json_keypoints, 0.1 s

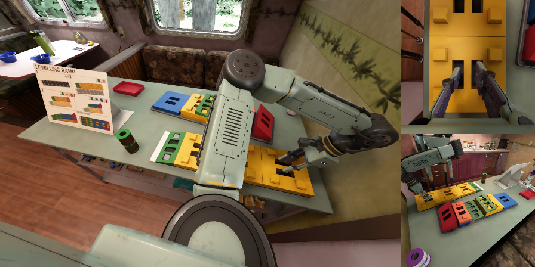R 552 -255 60, 0 37 -93, 100 1 1, 32. Base. Head 14 50. Camera 231 18 544, 62 15 -77, 24 -97 0
{"arm": {"points": [551.9, -299.7, 171.9, 526.4, -255.4, 60.3, 578.1, -255.1, 60.6]}, "base": [0.0, 0.0, 0.000], "head": [0.243, 0.873]}

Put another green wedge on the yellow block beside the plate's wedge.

{"arm": {"points": [566.7, -282.2, 196.0, 541.8, -236.2, 85.0, 593.5, -236.4, 85.4]}, "base": [-0.1, 0.2, 0.000]}
